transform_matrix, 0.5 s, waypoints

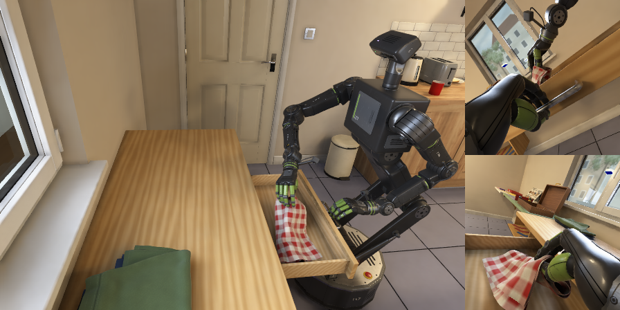R 465 231 831, 2 59 -81, 58 66 49, 0, tips 12 46 121, 23 54 125, 3 59 126, -13 50 122, -28 51 109. L 250 201 727, 77 -2 -64, -64 1 -77, 6, tips 15 -38 122, 22 -59 125, 4 -59 124, -13 -60 122, -28 -58 109. Base. Camera 883 1080 1574, -17 -85 -51, -99 16 5
right matrix: -0.817 0.576 0.015 0.465 0.474 0.656 0.587 0.231 0.328 0.487 -0.810 0.831; gripper: 0.000; thumb: 0.012 0.046 0.121; index: 0.023 0.054 0.125; middle: 0.003 0.059 0.126; ring: -0.013 0.050 0.122; little: -0.028 0.051 0.109
left matrix: -0.018 -0.637 0.771 0.250 -1.000 0.008 -0.017 0.201 0.005 -0.771 -0.637 0.727; gripper: 0.006; thumb: 0.015 -0.038 0.122; index: 0.022 -0.059 0.125; middle: 0.004 -0.059 0.124; ring: -0.013 -0.060 0.122; little: -0.028 -0.058 0.109
base: 0.000 0.000 0.000

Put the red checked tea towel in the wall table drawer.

right matrix: -0.888 0.459 0.013 0.472 0.361 0.680 0.638 0.176 0.285 0.571 -0.770 0.791; thumb: 0.020 0.077 0.102; index: 0.019 0.033 0.115; middle: 0.005 0.045 0.120
left matrix: -0.017 -0.637 0.771 0.250 -1.000 0.007 -0.017 0.202 0.005 -0.771 -0.637 0.727; gripper: 0.000; thumb: 0.017 -0.067 0.107; index: 0.020 -0.040 0.116; middle: 0.005 -0.048 0.118; ring: -0.011 -0.055 0.120; little: -0.027 -0.059 0.109
